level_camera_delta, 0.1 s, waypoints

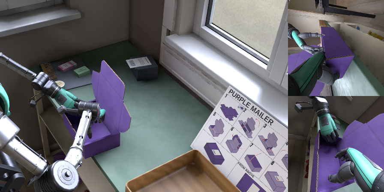R -160 1054 1104, 1 100 0, 3 0 100, 67, tips 16 12 126, 21 90 127, 4 98 126, -12 94 122, -26 92 108. L -223 1103 1259, 63 68 37, -52 1 86, 4, tips 11 -34 123, 22 -52 125, 4 -53 124, -13 -54 121, -30 -53 109. Base. Camera 1141, 3 62 78, 100 -5 0

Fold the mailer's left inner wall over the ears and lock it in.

R505491496500492499511t499491499i500502499m500497500r500496500l499495501 L499524504498499505496t506482495i499508497m500505498r500502500l502501499 B500500500
